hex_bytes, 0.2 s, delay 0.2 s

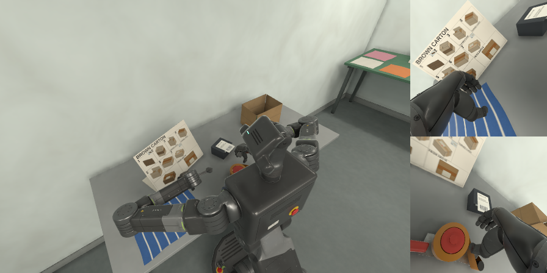R 149 941 819, -1 100 2, -50 -2 87, 45, tips 15 17 125, 21 76 126, 4 77 125, -12 77 122, -28 79 110. L -160 941 641, -1 100 1, 50 2 -87, 44, tips 15 -18 124, 21 -77 125, 4 -76 125, -13 -77 121, -28 -79 109. Base. Camera 1876, -5 67 74, 100 8 0

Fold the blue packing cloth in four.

7FE7FD7FF8008008008768008008008008008008008008008008008008008008008028037FE8008008008A880080080080080080080080080080080080080080080075BAF0800
